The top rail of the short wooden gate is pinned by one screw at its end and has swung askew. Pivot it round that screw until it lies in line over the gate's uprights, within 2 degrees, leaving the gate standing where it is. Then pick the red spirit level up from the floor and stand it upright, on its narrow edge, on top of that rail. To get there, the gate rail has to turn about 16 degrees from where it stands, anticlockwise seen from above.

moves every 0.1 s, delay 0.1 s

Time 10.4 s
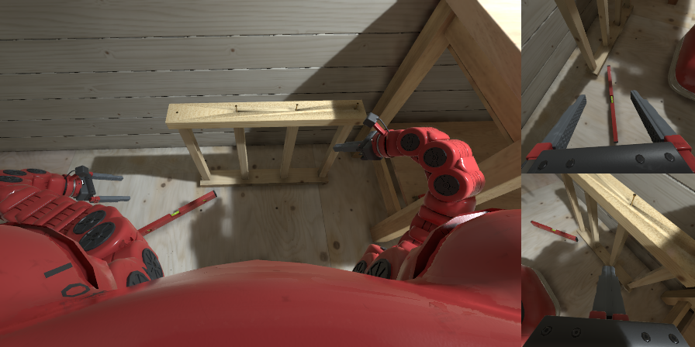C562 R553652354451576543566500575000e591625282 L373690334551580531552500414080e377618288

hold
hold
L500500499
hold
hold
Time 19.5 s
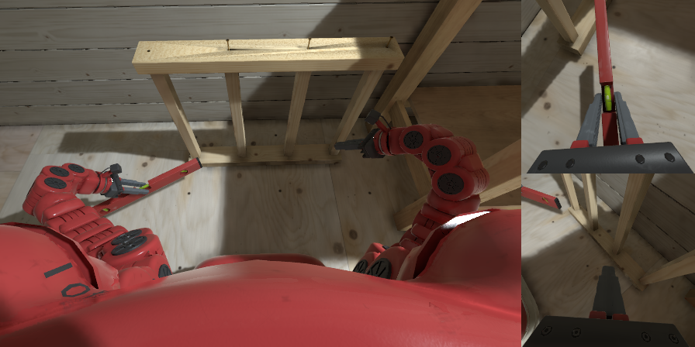C562 R553650353451576543566500575000e592624283 L387699338544586527552500415022e389630284

R500471500e500473500 L500470499e500471500
R500472500e500473500 L500471500e500472501
R500471500e500473500 L500470500e500472501
R500472499e500474500 L500471500e500473500
R500473499e500474500 L500472500e500473500
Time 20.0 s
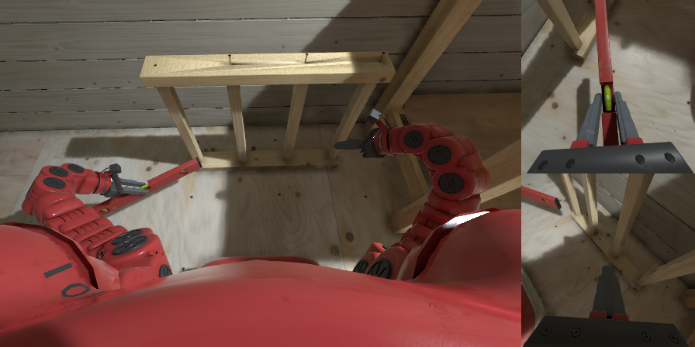C562 R553649354451576543566500575000e592623283 L387699337544586527552500415022e389630283

R501472499e500473500 L500470500e500472500
R501472500e500473500 L500470500e500471500
R501471500e500472500 L500470499e500471500
R500471500e500472500 L500469499e500471500
R500471499e500473500 L500470499e500471500
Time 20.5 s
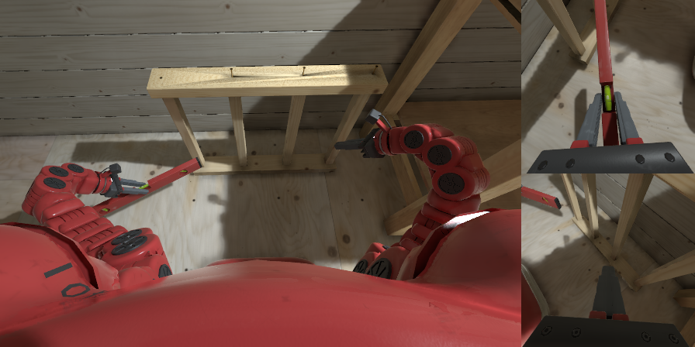C562 R553649353451576543566500575000e592624283 L387699337544586527552500415022e389630283

R500474499e499474500 L500472500e500472501
R500478499e498477498 L500477500e501474503
R500485500e498484498 L500484500e501482503
Re499491499 Le500490502
hold
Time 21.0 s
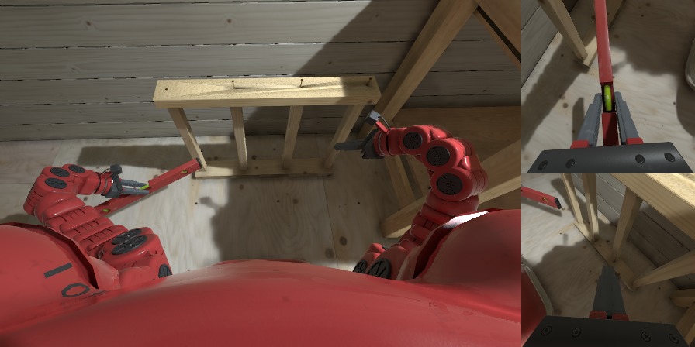C562 R553651353451576544566500575000e591624282 L387700338544586527552500415022e389630284

hold
hold
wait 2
R500495499e500496500 L500493500e500495500
R500489499e500490500 L500487500e500489500
R500480499e500482500 L500479500e500480500
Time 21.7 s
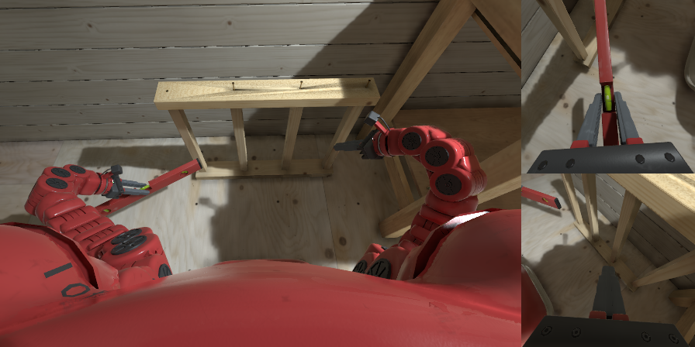C562 R553651353451576543566500575000e591625282 L387701337544586527552500415022e389630284

R501472499e500475501 L500471499e500473500
R501465500e501469502 L500464499e499468499
R501463500e502466503 L500461499e499466498
R500464500e501467502 L500462500e499467499
R500467499e501469501 L500465500e499468500
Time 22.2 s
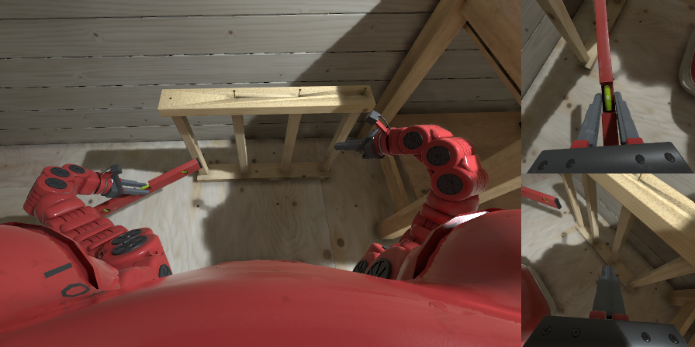C562 R553650353451576543566500575000e592624282 L387699337544586527552500415022e389630283

R500469499e500470501 L500467500e500469501
R500469499e500471500 L500468499e500469500
R500470500e500471500 L500468499e500469500
R500469500e500471501 L500468499e500469500
R500470500e500471500 L500469500e500470501
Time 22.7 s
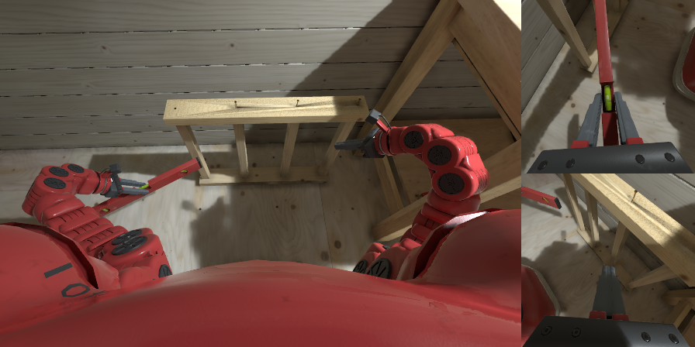C562 R553649353451576543566500575000e592624283 L387699337544586527552500415022e389630283

R500470499e500471500 L500469500e500470501
R500470499e500471500 L500468500e500470501
R500471499e500472500 L500469499e500471501
R501475499e499475499 L500474499e500473501
R501482499e498480499 L500481499e501478502
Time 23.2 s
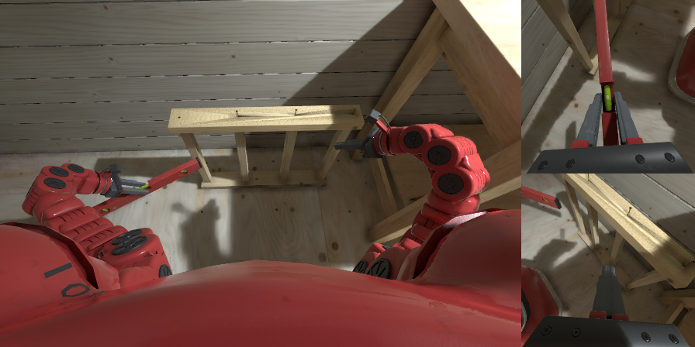C562 R553649353451576543566500575000e592624282 L387699337544586527552500415022e389630283

Re498488499
hold
hold
hold
L508492502501501499500
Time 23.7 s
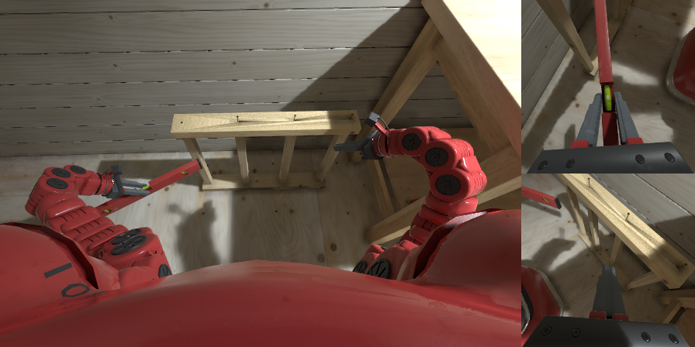C562 R553652353451576543566500575000e591625282 L387701337544586527552500415022e389631284

L517487504501502499500
L533479509501504499500
L546473512501506499500
L557467514501508499500
L562465514501509499500
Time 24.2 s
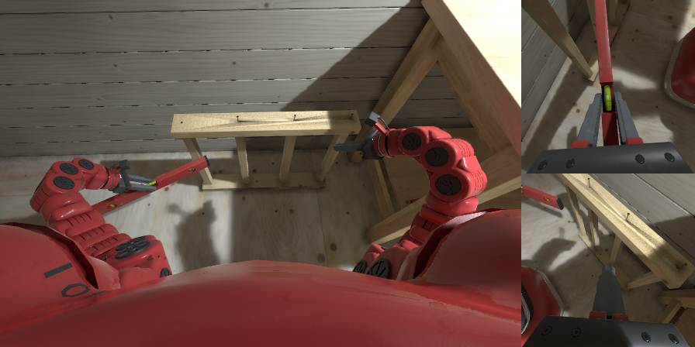C562 R553651353451576543566500575000e591625282 L396695340544586525549500413022e392631282

L565462516502509499500e515493506
L565461517502509498500e514484511
L566462516502509498500e515484514
L567463516502510498500
L567463517502510499500
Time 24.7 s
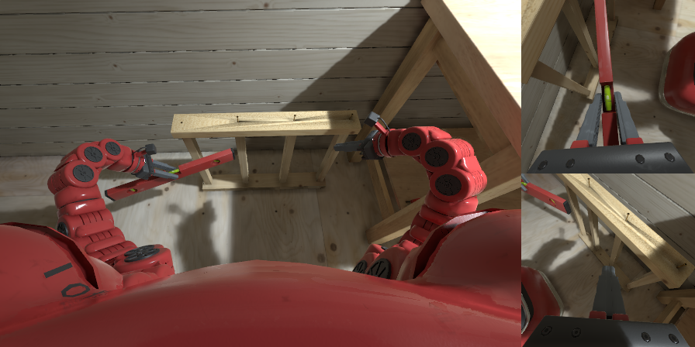C562 R553651353451576543566500575000e591625282 L420682346547586521538502408022e397628283

L567463518502510499500e522483528
L566463519502509499500e523482530
L566464520502509499500e529482534
Re500500501 L567465521502509499500e531485537
L567467522502509499500e534483540
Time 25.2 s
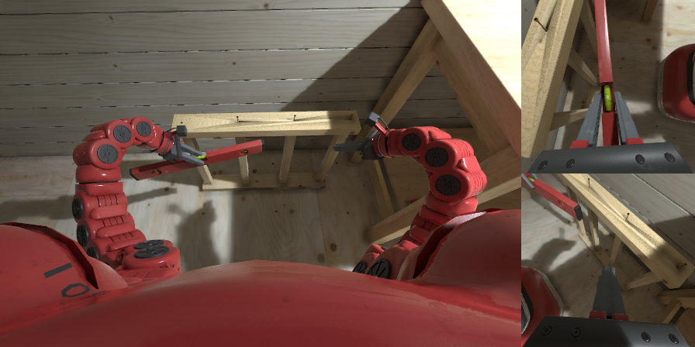C562 R553652353451576543566500575000e591625282 L446670354549586516526504404022e405622293

Re500500500 L566468524502509499500e540481540
Re499500500 L565469526502508499500e545481542
L565471529501508499500e551481544
Re499499501 L563473532501507500500e558483546
L562476536500507500500
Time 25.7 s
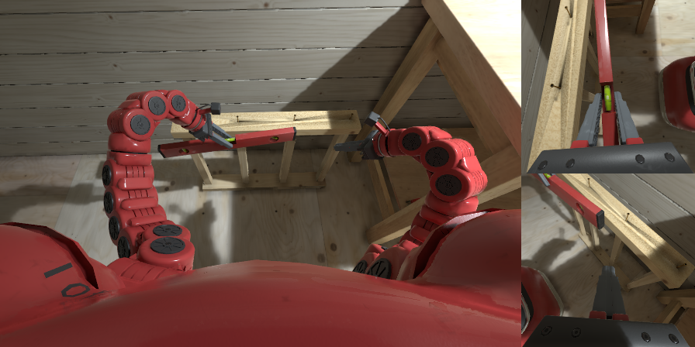C562 R553651353451576543566500575000e591625282 L471659364552585512515504401022e420615309

L561478538499507500500
L558480540498506500500
L555482537498505501500
L544486529498504502500
L533489521
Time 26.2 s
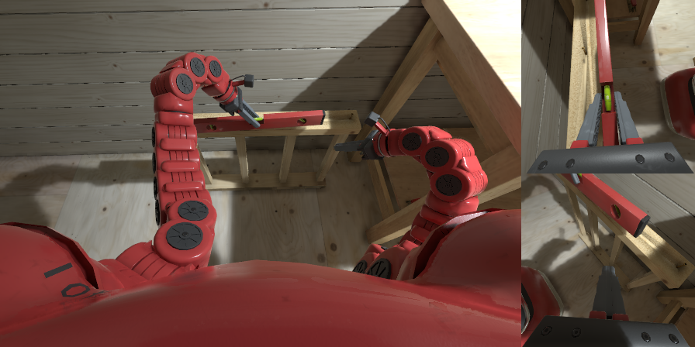C562 R553651353451576543566500575000e591624281 L493651379553584504507501400022e446605328

L519493512500502502500
hold
hold
hold
L499497500
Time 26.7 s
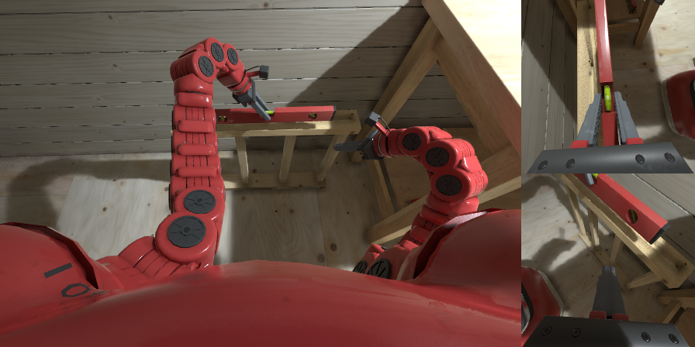C562 R553651353451576543566500575000e591625281 L500650384552586503504501400022e458599334

hold
L499498500
L499505504
L499512508
L498520513
L498524515500500500500
L498523511
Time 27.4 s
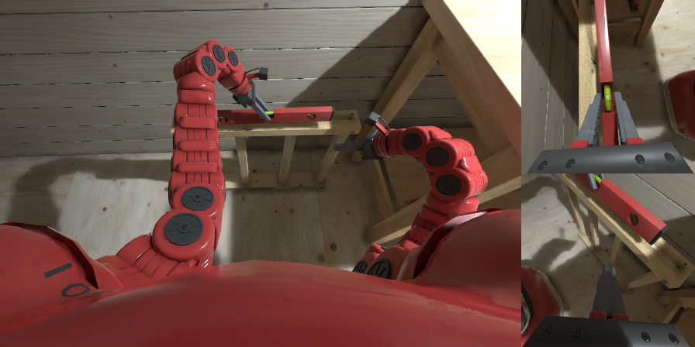C562 R553651353451576543566500575000e591625281 L500654386552585502504500400022e459599335

L498519507500501501500
L498515503
L499513501500501500540
L499508501500500500540
L499503501500500500540
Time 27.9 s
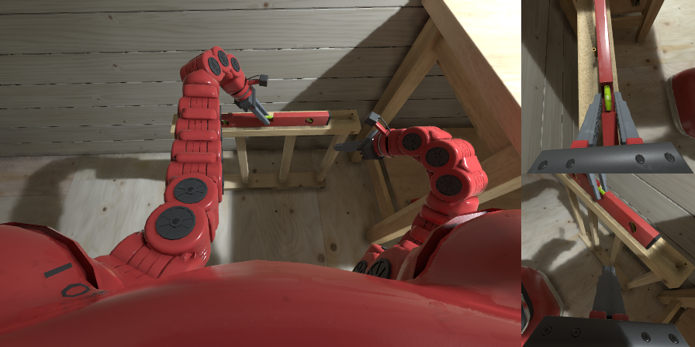C562 R553651353451576543566500575000e591625281 L500662389552586501503500400029e460598339

L500501499500500500530
hold
hold
L499498499500500500514
L495492499
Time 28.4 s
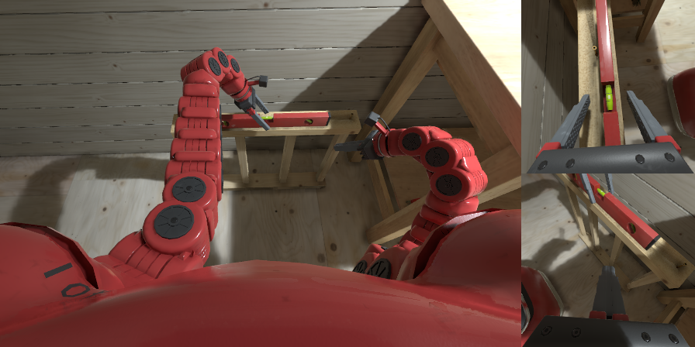C562 R553651353451576543566500575000e591625282 L500663390552586501503500400073e460598339

L491484499
L485475498
L481467498
L480461493e486485493
L481460485
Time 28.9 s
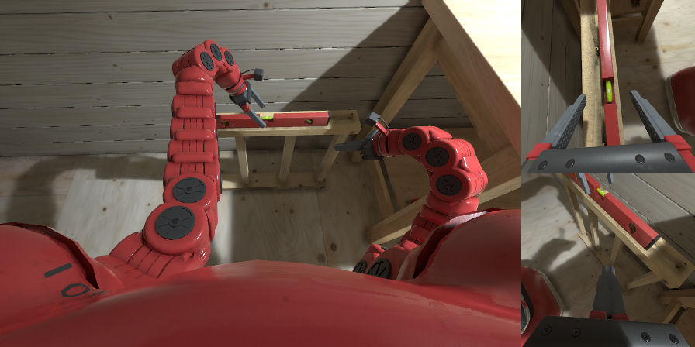C562 R553651353451576543566500575000e591625282 L495656389551586502503500400080e458597339

L486462479
L490466472e487495482
L493472471e497488478
L495477473e509479479
L497480478e516474481
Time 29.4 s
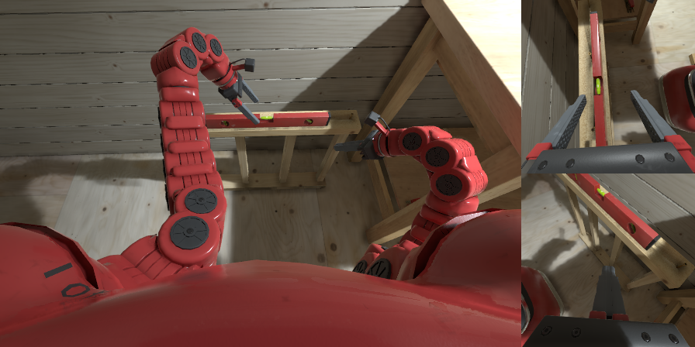C562 R553651353451576543566500575000e591624282 L491643381551586502504501400080e453594332

Le514480488
L500493490
hold
R499499500
hold
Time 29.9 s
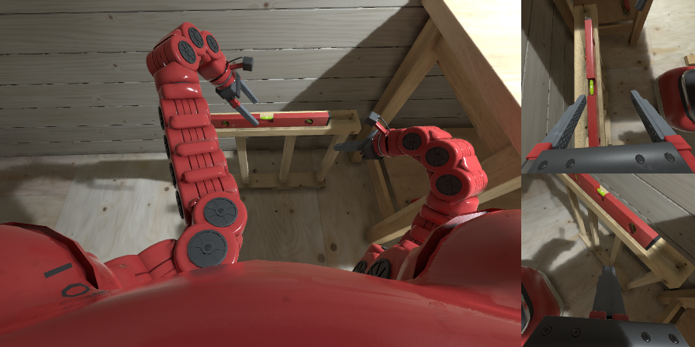C562 R553651353451576543566500575000e591625282 L490639377552586502504500400080e457587327

hold
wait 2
L498499499
R500498499 L497499498
hold
hold
